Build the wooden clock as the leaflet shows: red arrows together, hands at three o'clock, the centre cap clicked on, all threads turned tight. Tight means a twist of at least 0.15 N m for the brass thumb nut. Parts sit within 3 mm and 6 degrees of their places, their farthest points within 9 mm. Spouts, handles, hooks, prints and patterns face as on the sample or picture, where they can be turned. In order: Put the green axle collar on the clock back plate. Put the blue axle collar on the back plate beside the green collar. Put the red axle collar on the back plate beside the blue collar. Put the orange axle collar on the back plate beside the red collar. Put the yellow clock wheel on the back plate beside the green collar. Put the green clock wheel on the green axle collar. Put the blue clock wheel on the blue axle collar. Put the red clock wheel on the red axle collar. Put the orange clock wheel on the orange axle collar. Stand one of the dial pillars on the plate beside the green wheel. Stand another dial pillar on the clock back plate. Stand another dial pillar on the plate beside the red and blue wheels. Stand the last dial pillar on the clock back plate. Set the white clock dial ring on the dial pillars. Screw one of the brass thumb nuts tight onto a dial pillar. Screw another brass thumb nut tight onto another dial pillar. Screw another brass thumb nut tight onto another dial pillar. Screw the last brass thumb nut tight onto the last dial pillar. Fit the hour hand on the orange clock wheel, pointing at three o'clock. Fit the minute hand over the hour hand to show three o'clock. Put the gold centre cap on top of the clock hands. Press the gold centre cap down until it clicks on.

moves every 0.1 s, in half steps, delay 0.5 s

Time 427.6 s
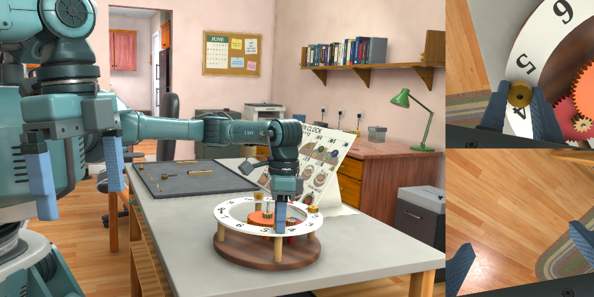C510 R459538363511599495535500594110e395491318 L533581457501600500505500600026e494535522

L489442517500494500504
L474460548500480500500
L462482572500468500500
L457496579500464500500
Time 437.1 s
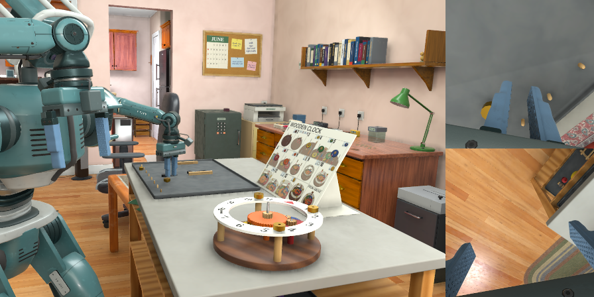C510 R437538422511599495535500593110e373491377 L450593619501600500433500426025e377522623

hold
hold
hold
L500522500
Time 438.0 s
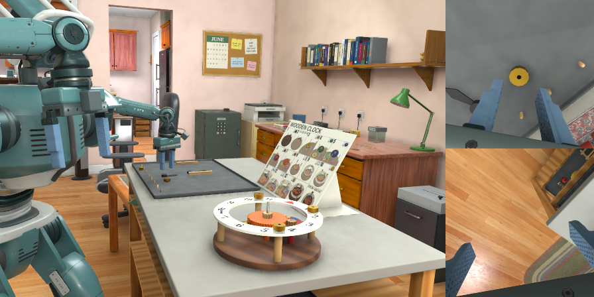C510 R437538422511599495536500593110e373491377 L444591633500600499438499421039e371522621

Le502506501
L500502500
hold
L500500500500500500461
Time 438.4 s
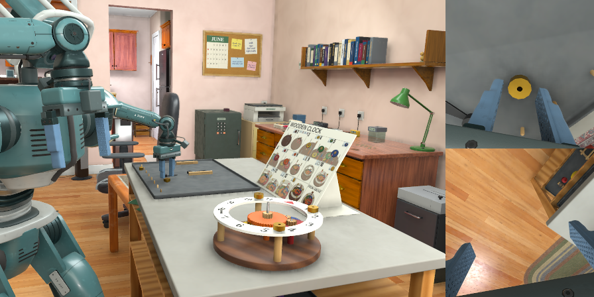C510 R437538422511599495536500593110e373491377 L445601633501600499438500421039e373524622

hold
hold
hold
hold
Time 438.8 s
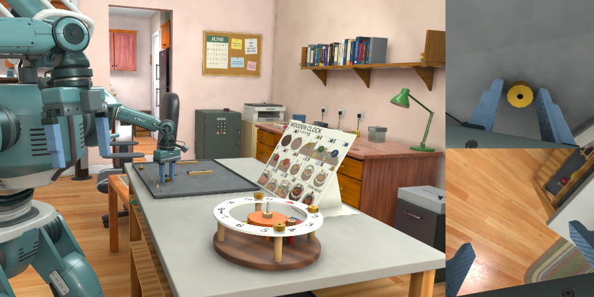C510 R437538422511599495536500593110e373491377 L445604633501600499439500421039e373526622

hold
L509488476500494500500
L519478448500488500500
L530476424500482500500e521496506
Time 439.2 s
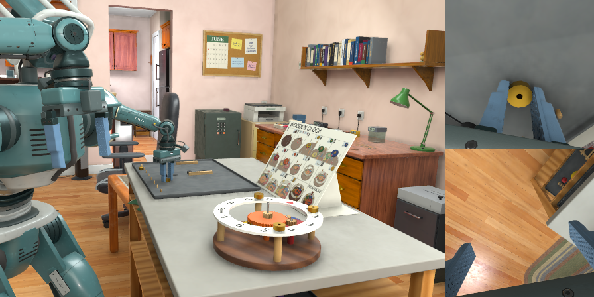C510 R437538422511599495536500593110e373491377 L445604633501600499439500421025e373526622

L536478411500478500500e528500510
L538480402500476500500e538504513
L538480402500476500500e550504515
L539480403500476500500e559506516
L538482402498476499500e568510514
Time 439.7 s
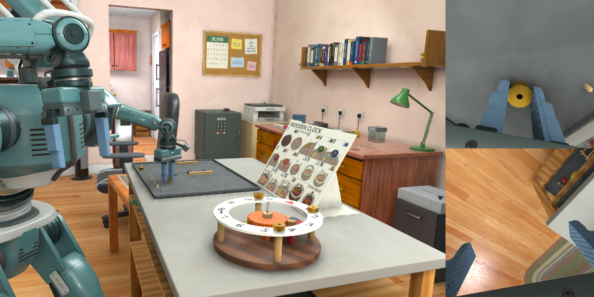C510 R437538422511599495536500593110e373491377 L447601628501600499442500419025e374525622

L538482402498476499500e578510511
L538482402500476500500e591512509
L539480400499476502500
L539480400497476500500
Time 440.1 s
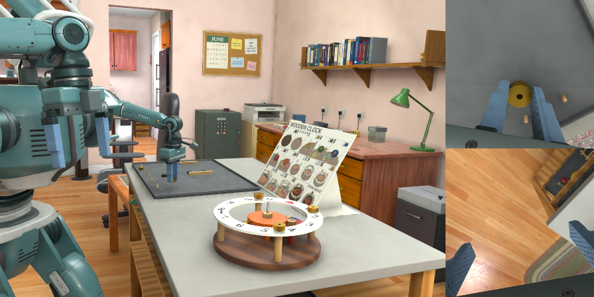C510 R437538422511599495536500593110e373492377 L454596607501600500457500410025e382525625

L538482402498476499500
L536482401498476499500
L536482401500476500500
L538480402500476500500
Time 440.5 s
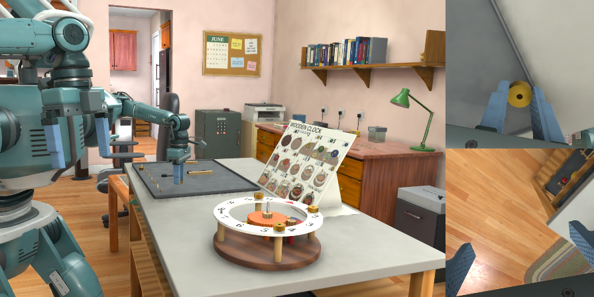C510 R437538422511599495536500593110e373492377 L462592586501600500474500404025e400527627

L538480402498476499500
L536480401498476499500e603500436
L535482402500476500500e595498430
L535482402500476500500e588496422
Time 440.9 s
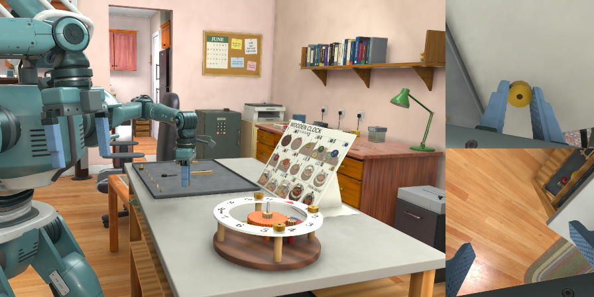C510 R437538422511599495536500593110e373492377 L470588564501600500491500400025e424530624

L536482401500476500500e579496417
L537482404498476499500e569494414
L535484402498476499500e559494411
L536484401498476499500e552494406
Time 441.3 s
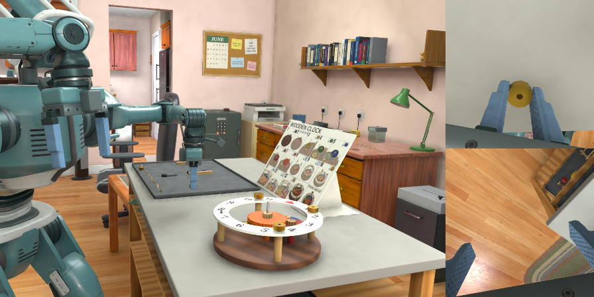C510 R437538422511599495535501593110e373491377 L478583543501600500509500400025e448531612

L536484401498476499500e544494407
L537486404500478500500e537492404
L535488405500478500500e528490405
L533490411498478499500
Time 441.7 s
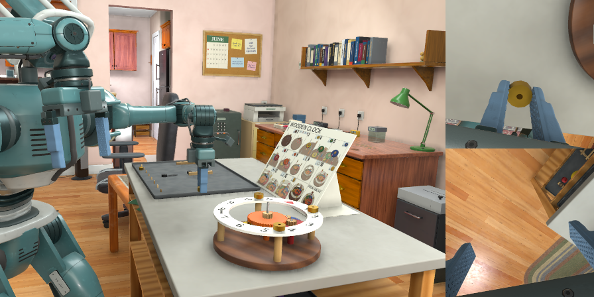C510 R437538422511599495536501593110e373491377 L486580521500600500527500404025e466530594

L525498430498484499500
L516504454498490499500
L509504479498494499500
hold
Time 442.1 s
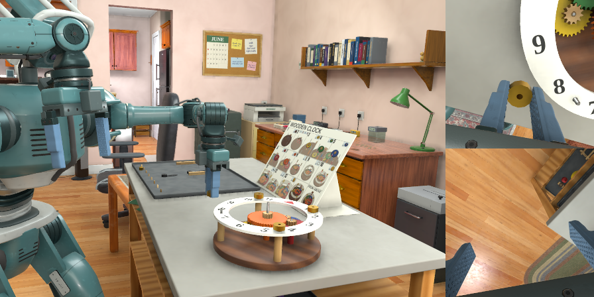C510 R437538422511599495536501593110e373491377 L494576500500600500544500410025e476529573

L502500501500500500500
hold
hold
L499504502
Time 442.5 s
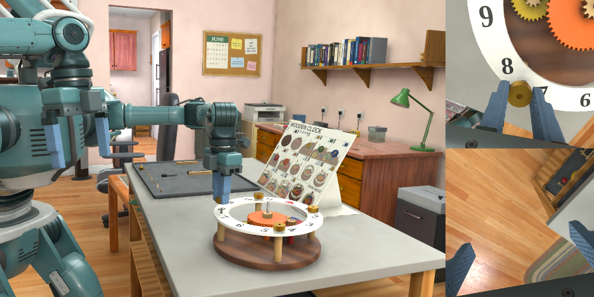C510 R437538422511599495536500593110e373491377 L499575484501600500555500417025e479528556

L499508504
L499508504499500502500
L502506501
L500506500
